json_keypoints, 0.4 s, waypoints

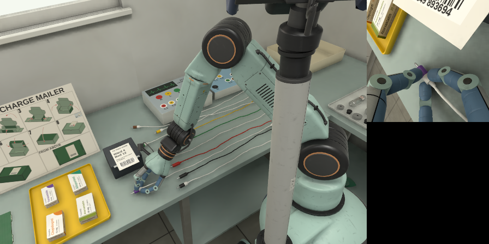R 311 415 18, 1 70 -71, -1 -71 -70, 11, tips 0 -17 147, 11 2 144, -11 2 144. Base. Camera -252 528 785, 67 -36 -65, -52 -85 -6
{"arm": {"points": [309.7, 330.9, 103.2, 310.9, 426.3, 28.8, 310.5, 404.4, 7.1], "thumb": [0.0, -17.5, 146.7], "index": [11.4, 1.7, 144.4], "middle": [-11.1, 1.8, 144.5]}, "base": [0.0, 0.0, 0.000]}

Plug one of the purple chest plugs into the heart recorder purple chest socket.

{"arm": {"points": [309.3, 330.2, 123.7, 310.4, 421.8, 45.5, 310.1, 407.6, 31.4], "thumb": [0.0, -18.0, 146.5], "index": [-5.5, -3.6, 135.4], "middle": [5.4, -3.3, 136.0]}, "base": [0.0, -0.2, 0.000]}
